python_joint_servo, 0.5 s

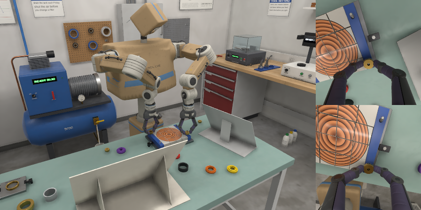R joints 100 -1 -125 125 -55 -11 -63, 226 -111 57, 0 0 -100, 6 -100 0, 20, tips 0 -18 146, 0 18 146. L joints 97 -8 -124 85 -56 10 70, 360 50 57, 0 0 -100, 40 92 0, 20, tips 0 19 146, 0 -18 146. Torso joints 614. Base. Camera 1143 -739 728, -73 54 -41, 60 80 -1
right.servo_j([1.738, -0.026, -2.180, 2.181, -0.962, -0.195, -1.106])
right.gripper.move(0.020)
right.move_thumb(0.000, -0.018, 0.146)
right.move_index(0.000, 0.018, 0.146)
left.servo_j([1.700, -0.139, -2.159, 1.478, -0.978, 0.173, 1.222])
left.gripper.move(0.020)
left.move_thumb(0.000, 0.019, 0.146)
left.move_index(0.000, -0.018, 0.146)
torso.move(0.614)
base.move(0.000, 0.000, 0.000)

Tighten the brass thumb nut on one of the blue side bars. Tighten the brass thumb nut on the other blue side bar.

right.servo_j([1.686, 0.002, -2.131, 2.179, -1.035, -0.219, 0.058])
right.gripper.move(0.005)
right.move_thumb(0.000, -0.009, 0.142)
right.move_index(0.000, 0.003, 0.140)
left.servo_j([1.721, -0.158, -2.201, 1.478, -0.934, 0.198, 0.077])
left.gripper.move(0.006)
left.move_thumb(0.000, 0.009, 0.142)
left.move_index(0.000, -0.003, 0.140)
torso.move(0.616)
